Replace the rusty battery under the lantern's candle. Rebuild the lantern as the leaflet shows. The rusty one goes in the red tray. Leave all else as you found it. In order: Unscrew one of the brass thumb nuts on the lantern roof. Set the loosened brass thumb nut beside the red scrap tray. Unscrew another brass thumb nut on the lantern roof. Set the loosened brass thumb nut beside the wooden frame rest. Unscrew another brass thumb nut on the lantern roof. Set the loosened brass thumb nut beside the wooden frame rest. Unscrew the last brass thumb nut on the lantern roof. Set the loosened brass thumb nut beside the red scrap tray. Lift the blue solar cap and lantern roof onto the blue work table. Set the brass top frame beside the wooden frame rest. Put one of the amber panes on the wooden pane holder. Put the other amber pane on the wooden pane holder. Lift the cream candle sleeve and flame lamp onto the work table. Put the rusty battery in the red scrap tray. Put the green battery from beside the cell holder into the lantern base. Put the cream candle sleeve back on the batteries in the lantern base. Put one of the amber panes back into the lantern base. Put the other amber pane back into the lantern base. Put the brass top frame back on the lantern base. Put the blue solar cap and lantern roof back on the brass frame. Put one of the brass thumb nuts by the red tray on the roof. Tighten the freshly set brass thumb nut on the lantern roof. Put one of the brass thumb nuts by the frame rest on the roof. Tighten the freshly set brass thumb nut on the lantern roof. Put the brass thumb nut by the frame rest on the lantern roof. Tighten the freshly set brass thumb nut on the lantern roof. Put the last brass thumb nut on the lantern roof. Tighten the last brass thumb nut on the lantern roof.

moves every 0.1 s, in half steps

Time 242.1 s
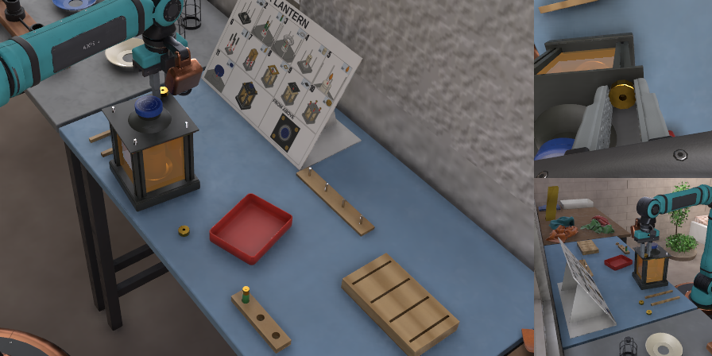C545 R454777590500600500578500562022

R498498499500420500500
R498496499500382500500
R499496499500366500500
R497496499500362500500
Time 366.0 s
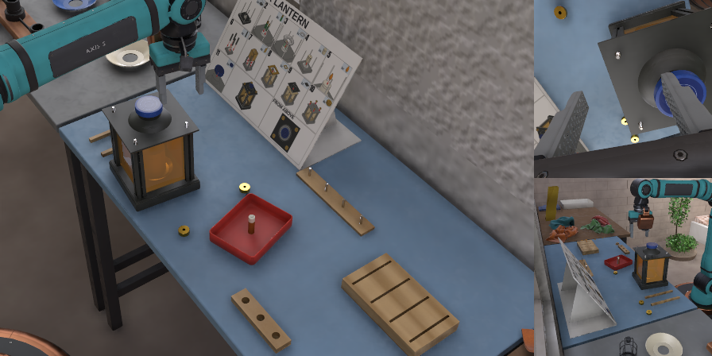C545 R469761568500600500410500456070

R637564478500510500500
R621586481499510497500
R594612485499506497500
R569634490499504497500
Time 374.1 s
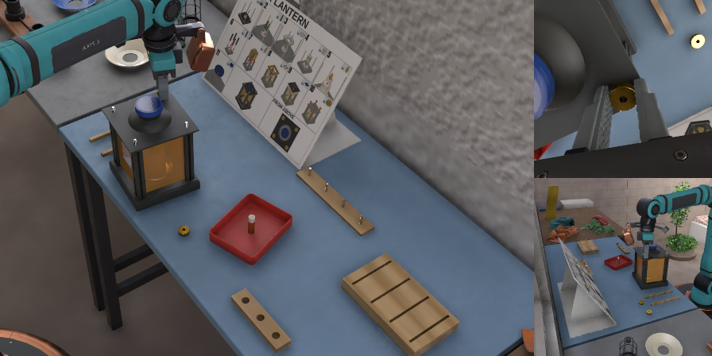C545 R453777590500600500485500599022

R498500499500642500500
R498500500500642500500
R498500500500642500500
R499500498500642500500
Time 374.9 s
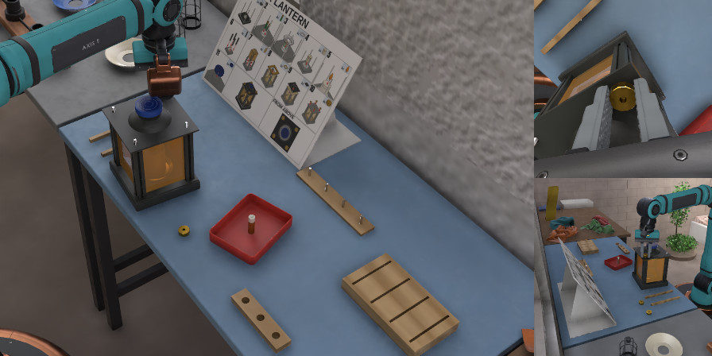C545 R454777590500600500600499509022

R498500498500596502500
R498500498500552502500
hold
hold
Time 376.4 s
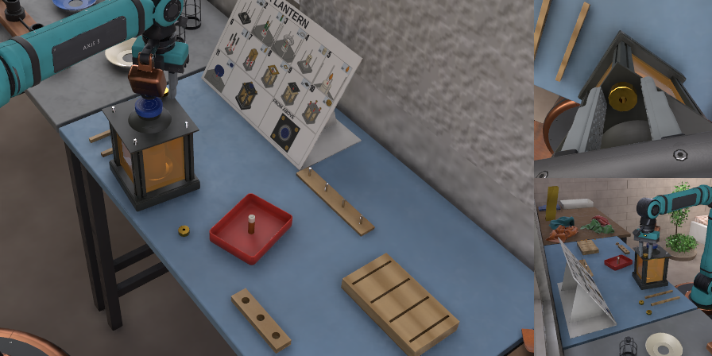C545 R454777590500600500598500482034

R498498498500392500500
R498498498500368500500
R498498498500360500500
R498496500500358500500
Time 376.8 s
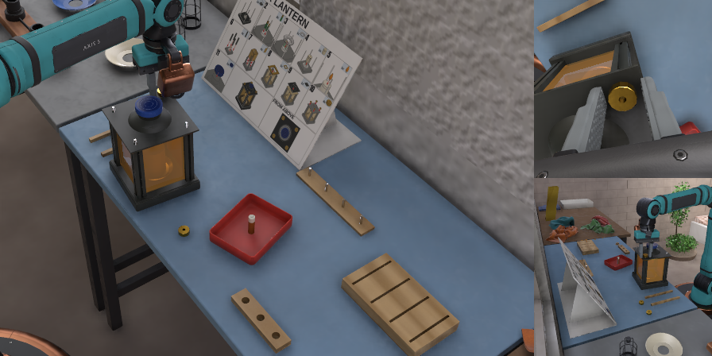C545 R454777590500600500585500553034

R498496499500358500500
R498496499500358500500
R499498498500358500500
R497498499502360499500
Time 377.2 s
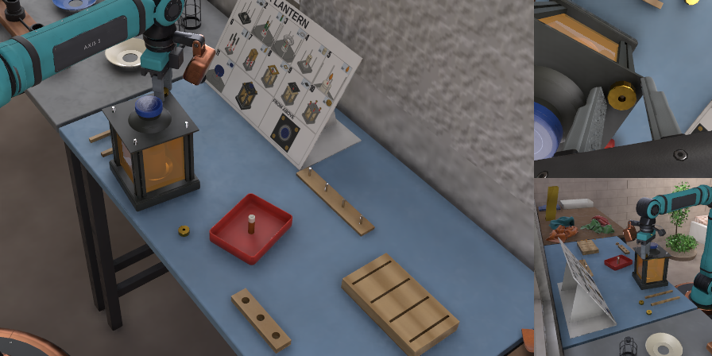C545 R454777590500600499519501598034

R498498499502360499500
R498496498502360500500
R498496498500358500500
R499496497500358500500
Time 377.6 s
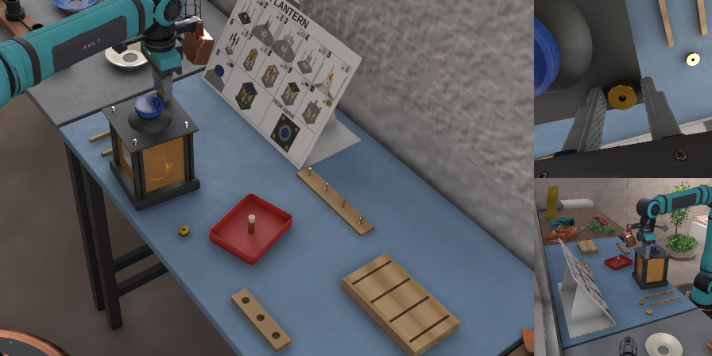C545 R454777590500600500442500582034

R498498499500358500500
R498498499500358500500
R499498498500358500500
R499498498500358500500
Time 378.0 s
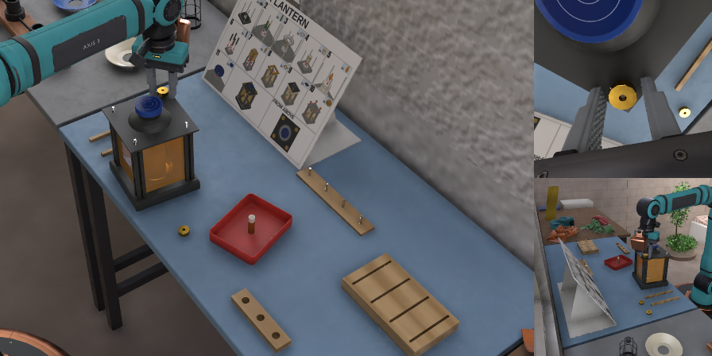C545 R454777590500600500401500513034

R498496499500360500500
R498496498500360500500
R498496498500360500500
R499498497500358500500
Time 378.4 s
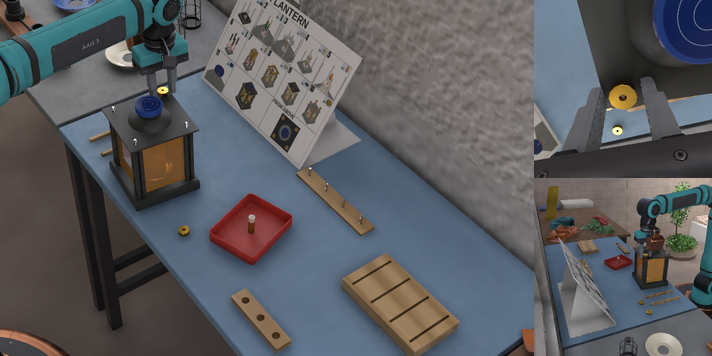C545 R454777590501600500422500437034

R498498499499358502500
R499498499499378501500
R499496498500422500500
R499498498500464500500
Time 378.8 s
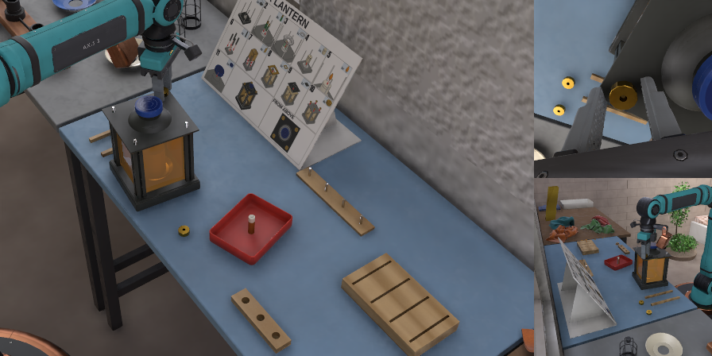C545 R454777590500600500474500403034

R498496499
hold
hold
R498498499500500500466
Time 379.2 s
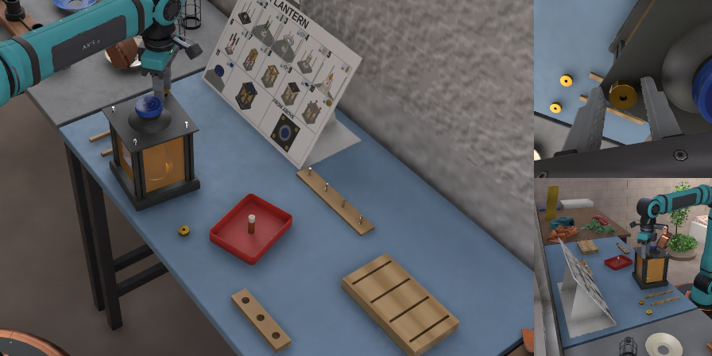C545 R454777590500600500476500403034

hold
hold
hold
R500498498500506500500
R500498498500542500500
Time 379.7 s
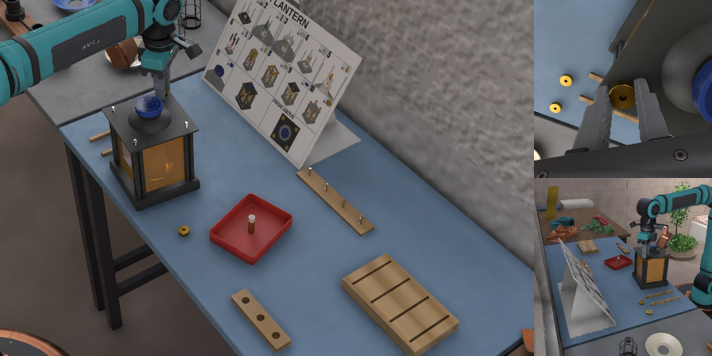C545 R454777590500600500476500403022

R500498498500586500500
R498498499500620500500
R499498498500636500500
R499498498500640500500
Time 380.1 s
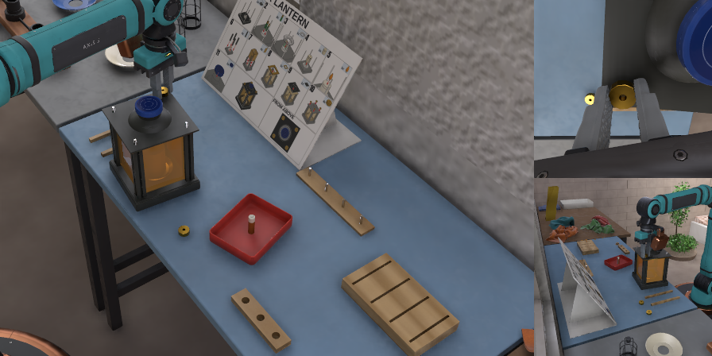C545 R454777590500600500427500431022

R499498499500642500500
R498498499500642500500
R498498499500642500500
R498498498500640500500
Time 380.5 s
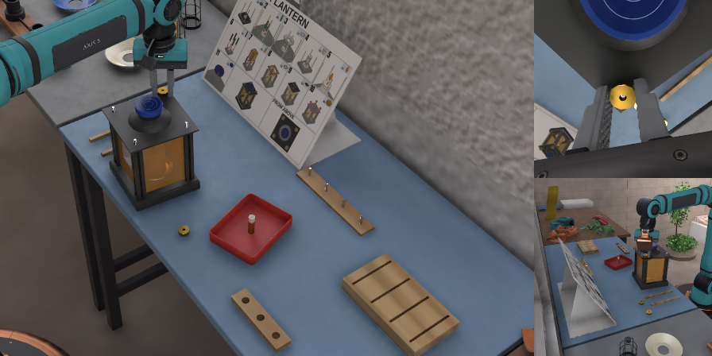C545 R454777590500600500400500506022

R498498498500640500500
R498498499500642500500
R499498498500642500500
R499498498500642500500
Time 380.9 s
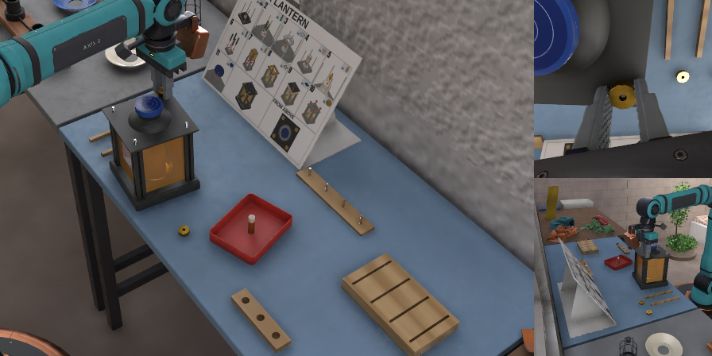C545 R454777590500600500436500577022

R498498499500642500500
R498498499500642500500
R498498499500642500500
R498498498500640500500
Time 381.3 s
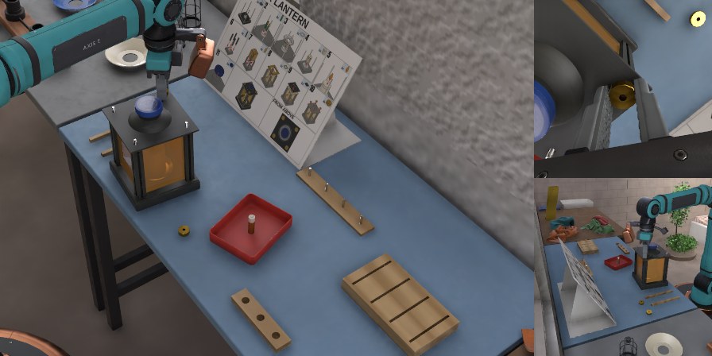C545 R454777590500600500512500599022

R498498498500640500500
R497498499500640500500
R497498499500642500500
R499498499500642500500
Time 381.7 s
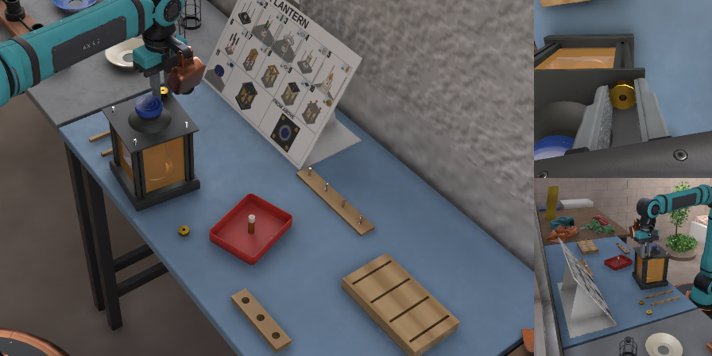C545 R454777590500600500580500559022

R498498499500642500500
R498498499500638500500
R498498500500606500500
hold
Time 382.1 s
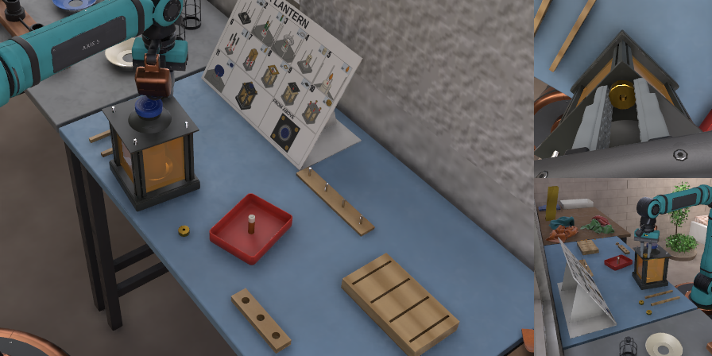C545 R454777590500600500599500486022

hold
R498498498500506500500
hold
hold
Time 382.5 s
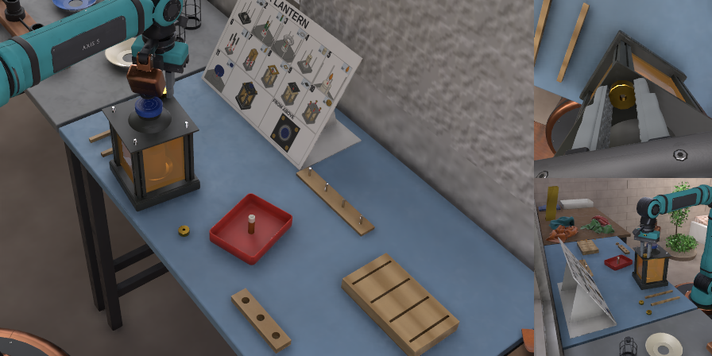C545 R454777590500600500597500476022

hold
R498498499500500500512
hold
hold
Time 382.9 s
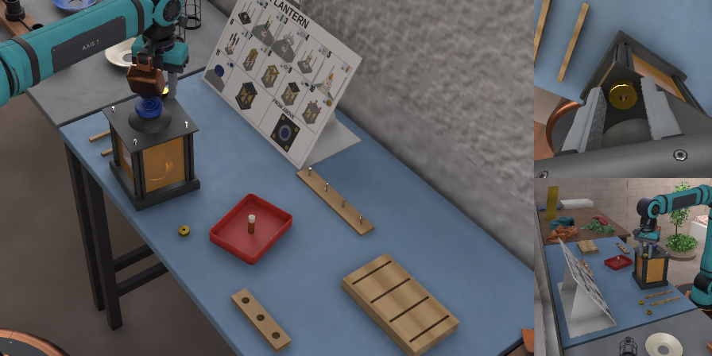C545 R453777590500600500597500476034

hold
R500498498500482500500
R500498498500440500500
R500498500500398500500
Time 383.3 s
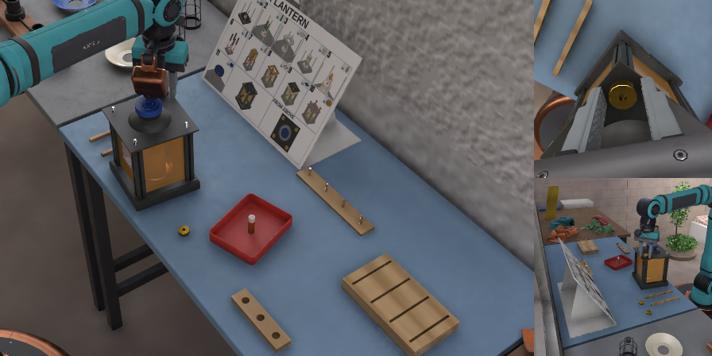C545 R454777590500600500600500493034

R498498500500372500500
R498498500500362500500
R498498498500360500500
R499498497500358500500
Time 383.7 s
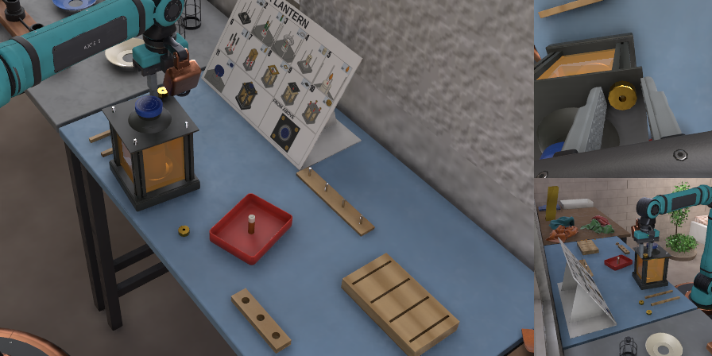C545 R454777590500600500575500566034

R498496499501358498500
R497496500501358499500
R497496499502358499500
R497498499500360500500
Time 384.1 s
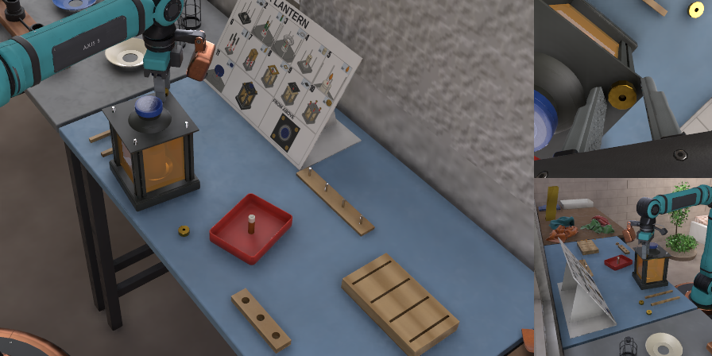C545 R454777590500600500503500600034

R498498498500360500500
R498498498500360500500
R499498498500358500500
R499498497501358498500
